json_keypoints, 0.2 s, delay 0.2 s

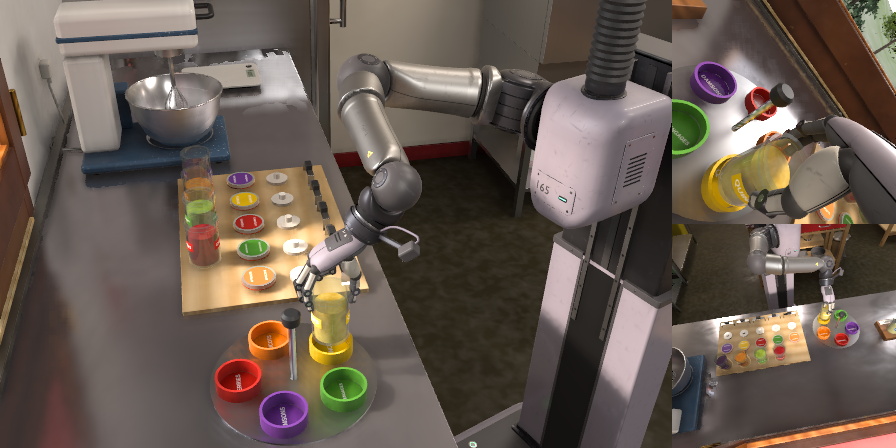R 534 -35 976, 0 0 -100, 94 -34 0, 50, tips 13 9 105, 20 71 105, 6 72 105, -9 36 47. Base. Camera 964 690 1658, -44 -72 -55, -85 52 0
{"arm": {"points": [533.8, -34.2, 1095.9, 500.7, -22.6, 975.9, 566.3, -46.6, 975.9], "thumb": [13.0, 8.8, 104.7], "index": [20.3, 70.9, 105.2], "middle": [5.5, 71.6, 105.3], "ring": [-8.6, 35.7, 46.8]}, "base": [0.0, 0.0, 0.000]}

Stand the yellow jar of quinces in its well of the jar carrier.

{"arm": {"points": [533.4, -34.5, 1072.9, 507.4, -25.5, 953.0, 558.8, -44.4, 952.9], "thumb": [15.1, 38.0, 98.5], "index": [18.7, 54.8, 103.2], "middle": [5.3, 55.3, 102.0], "ring": [-8.6, 35.7, 46.7]}, "base": [0.1, 0.0, 0.000]}
